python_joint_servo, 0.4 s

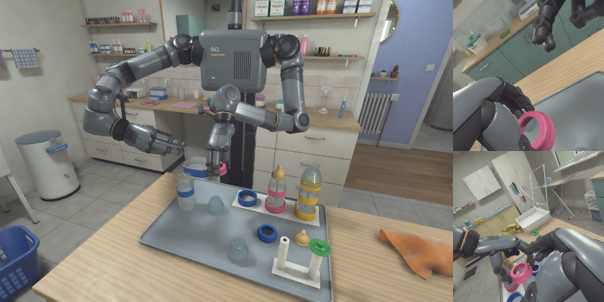R joints 43 59 -47 88 140 -64 -10, 514 -103 289, -64 63 -43, 70 71 -1, 91, tips 17 -7 124, 28 100 125, 6 100 125, -13 40 66. L joints 19 18 -47 114 -5 -92 57, 507 29 212, 1 0 -100, -100 -6 -1, 56, tips 17 -5 124, 26 -78 125, 6 -78 125, -14 -42 56. Torso joints 833. Camera 1074 184 550, -88 -19 -44, -21 98 0
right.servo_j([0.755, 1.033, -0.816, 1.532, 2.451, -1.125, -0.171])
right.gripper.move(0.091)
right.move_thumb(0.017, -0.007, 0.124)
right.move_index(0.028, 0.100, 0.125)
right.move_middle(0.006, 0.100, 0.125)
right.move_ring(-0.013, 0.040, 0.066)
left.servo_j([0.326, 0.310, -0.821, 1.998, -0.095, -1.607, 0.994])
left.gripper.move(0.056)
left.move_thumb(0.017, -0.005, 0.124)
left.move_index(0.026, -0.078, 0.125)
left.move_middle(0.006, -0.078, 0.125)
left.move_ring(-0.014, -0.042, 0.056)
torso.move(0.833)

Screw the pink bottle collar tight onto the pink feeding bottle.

right.servo_j([0.775, 0.883, -0.934, 1.581, 2.343, -0.919, -0.126])
right.move_index(0.029, 0.101, 0.125)
right.move_ring(-0.013, 0.040, 0.067)
left.servo_j([0.143, 0.410, -0.712, 2.227, -0.183, -1.762, 1.072])
left.gripper.move(0.042)
left.move_thumb(0.017, -0.017, 0.124)
left.move_index(0.026, -0.073, 0.124)
left.move_middle(0.006, -0.072, 0.124)
left.move_ring(-0.013, -0.042, 0.056)
